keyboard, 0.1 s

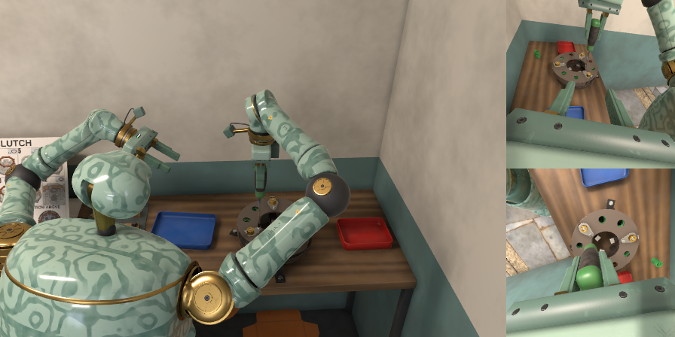R 31 722 1047, 0 100 0, 3 0 100, 29. L -212 705 1100, 88 42 -24, -27 1 -96, 52. Base. Camera 991, 1 55 84, 100 -2 0

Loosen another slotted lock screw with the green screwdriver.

R> q10 x10
